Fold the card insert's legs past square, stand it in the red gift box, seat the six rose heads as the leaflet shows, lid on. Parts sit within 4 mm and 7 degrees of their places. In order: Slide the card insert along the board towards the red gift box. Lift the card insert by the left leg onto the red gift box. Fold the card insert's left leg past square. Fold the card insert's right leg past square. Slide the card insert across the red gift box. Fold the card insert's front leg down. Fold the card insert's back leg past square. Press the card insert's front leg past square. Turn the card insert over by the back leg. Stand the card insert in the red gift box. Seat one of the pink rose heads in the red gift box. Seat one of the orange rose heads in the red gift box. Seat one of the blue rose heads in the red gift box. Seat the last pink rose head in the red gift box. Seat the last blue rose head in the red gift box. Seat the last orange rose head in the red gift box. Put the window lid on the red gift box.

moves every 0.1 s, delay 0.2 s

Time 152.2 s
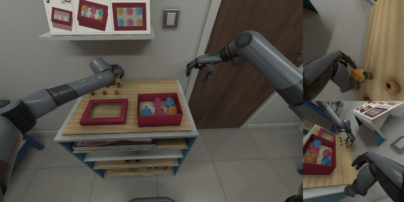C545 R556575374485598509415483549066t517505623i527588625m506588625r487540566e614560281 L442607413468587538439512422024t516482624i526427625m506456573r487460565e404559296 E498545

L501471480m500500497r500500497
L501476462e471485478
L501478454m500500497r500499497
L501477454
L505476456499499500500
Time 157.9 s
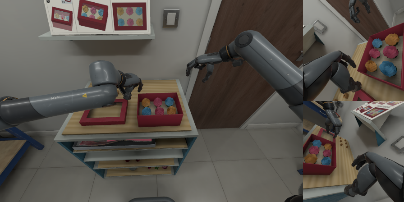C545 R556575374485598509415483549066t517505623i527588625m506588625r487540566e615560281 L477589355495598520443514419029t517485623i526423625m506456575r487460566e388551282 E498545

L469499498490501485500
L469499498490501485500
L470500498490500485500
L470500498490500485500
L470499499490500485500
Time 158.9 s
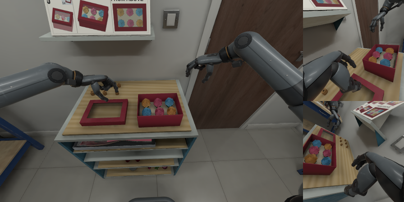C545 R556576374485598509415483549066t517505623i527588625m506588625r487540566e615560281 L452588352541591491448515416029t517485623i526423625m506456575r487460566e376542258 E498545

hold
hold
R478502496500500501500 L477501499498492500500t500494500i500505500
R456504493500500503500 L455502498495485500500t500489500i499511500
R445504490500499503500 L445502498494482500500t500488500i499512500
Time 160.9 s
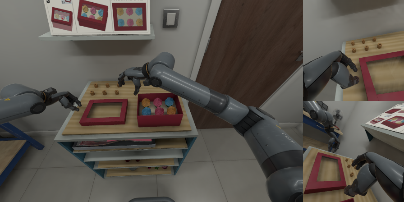C545 R470583360467594508419467548066t517505623i527588625m506588625r487540566e582574303 L403610351542591501527489405005t517469623i525439625m506456575r487460566e374533242 E498545

R494551499
R500549499
R501531500
R500512500
hold
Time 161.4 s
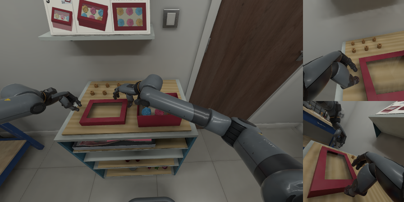C545 R462604359466594508419466548066t517505623i527588625m506588625r487540566e575585300 L403610351542591501527489404005t517469623i525439625m506456575r487460566e374533242 E498545

hold
R501500500 L500500500
hold
R500501500 L500502500
R499507501 L502509500
R497513502 L503517501
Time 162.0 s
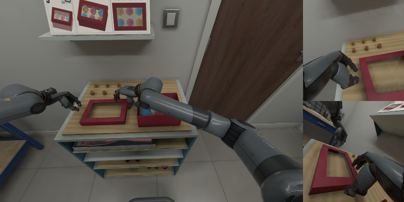C545 R462607359465593508419466548066t517505623i527588625m506588625r487540566e575586299 L403610351542591501527489404005t517469623i525439625m506456575r487460566e374533242 E498545

R495515502 L504518501e499507505
R494514500 L505515501
R494509499 L507508501
R493502499 L508503499
R493499499 L507500499
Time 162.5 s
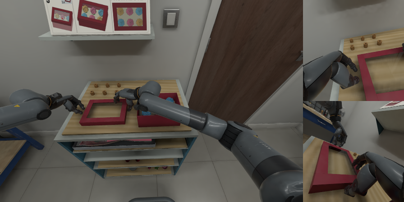C545 R461613359465593508419466548066t517505623i527588625m506588625r487540566e573588298 L404617351542591501527489404005t517469623i525439625m506456575r487460566e374537244 E498545

R494499499 L506499500
R495494499 L506494500
R497489500t503505501 L505489500
R498490499t504507501 L504491500501501499500
Rt505509501 L504496500i500501500
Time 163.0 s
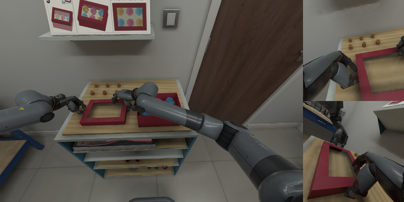C545 R458613359466594508419466548071t514500623i527588625m506588625r487540566e571588299 L407617351541591501528489405005t516468623i525438625m506456575r487460566e374537245 E498545

R498499499t505511501
Rt505512501
Rt505513501
Rt505514501
R498495499t505515501 L504496500t501501501
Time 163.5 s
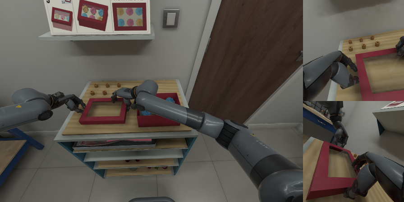C545 R458611359466594508419466548072t515500623i527588625m506588625r487540566e571588299 L407615351542591502528489404004t516468623i525438625m506456575r487460566e374536244 E498545

R498486499t506516501 L504487500i500502500
R497475499t506516501 L504476500
R497464499t506516500 L505465499
R498456499t506516500 L506457499
R498453498t506517500e500479512 L506454499
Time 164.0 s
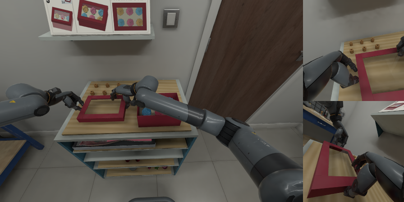C545 R458606359466594508419467548069t516502623i527588625m506588625r487540566e571586301 L406610351542591502528489405004t516468624i525438625m506456575r487460566e374533243 E498545

R503454499 L512456500499501499500t502501500i500502499
R515462499499500500500 L524465500499501498500
R527471499498500500500t506516500 L536475500498501497500
R536484499498500500500t506517500 L545489499497501497500t502501500
R540494499497500499500 L550497499497501497500
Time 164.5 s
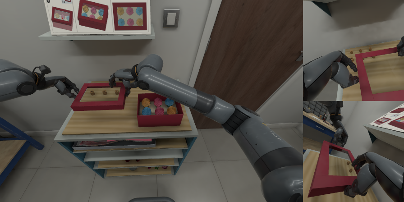C545 R462584359467594508419467548068t516504623i527588625m506588625r487540566e574575305 L410588351542591502528489405004t516468624i525438625m506456575r487460566e376526240 E498545

R542498500497500499500 L552501499498501497500t502501500
R541497499497500499500t506517500 L552501500498501497500
R541498498497500499500 L551502499498502496500e500518525
R541498499497500498500 L551502499498502496500e502518527
R541498499497500498500t506518500 L551501499498501497500
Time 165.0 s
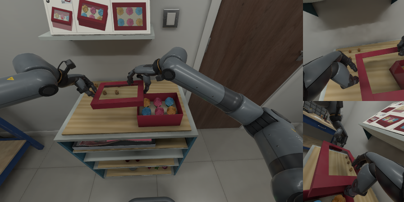C545 R484580360470595504418472549067t516504623i527588625m506588625r487540566e589573300 L432586351545589498529483406005t516469623i525438625m506456575r487460566e375533248 E498545

R542498499497500499500 L552502498497501497500
R541498499497500499500 L552501499497501496500
R540499499497500499500 L551502499498501496500
R538501499497501499500 L548503498499501497500i500503499
R534504498t507518500 L544504498499502497500
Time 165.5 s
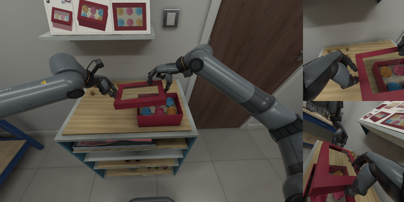C545 R510579360474597499416478550067t516505624i527588625m506588625r487540566e603570291 L459587351549587493528477407005t517469623i525438625m506456575r487460566e377543263 E498545

R528507498 L538507498
R519507498 L530507498
R508504498 L518504498t502501501
hold
Rt507518499
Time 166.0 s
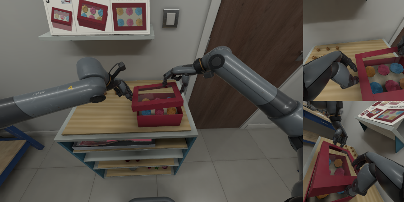C545 R527582360475597498416480551066t516505624i527588625m506588625r487540566e611569283 L475591351550586492527475407005t517469623i525439625m506456575r487460566e384552276 E498545

hold
R496500499500500501500 L506499499500501499500i500502500
Lt503500500
R496502498499501501500 L506501498499501499500
R498507496498502501500 L505505498498501499500
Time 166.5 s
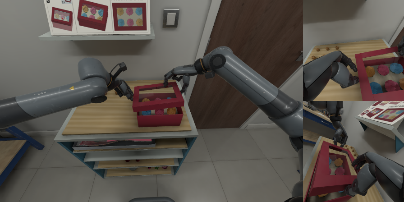C545 R527582360476597497416480550065t517506624i527588625m506588625r487540566e611569282 L475591351550586492527475407005t517469624i525439625m506456575r487460566e384552276 E498545

R500509496497502501500 L505507498498501499500
R500508497t507515500 L506507498498501499500
R501506496 L508505497t503501500e503500504
R503504494t506513500 L511503495
R504502494500501502500 L512500494500500500500
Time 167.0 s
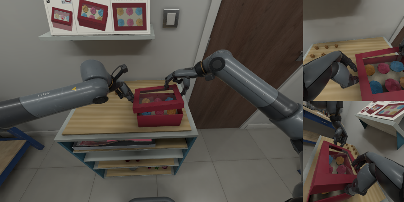C545 R528586358476597495417482552063t518508624i527588625m506588625r487540566e612569281 L476594350550586489527472408004t516468624i525439625m506456575r487460566e385553277 E498545

R503504495500501503500t505512500 L511500495500500501500
R503507496499501504500 L510500497500501502500
R503508497499501505500t505511500 L510500497500501503500
R503509497500500506500t505511500e505504490 L510500496500501504500t504501500
R503510496501500506500t505510500 L510500495501501504500
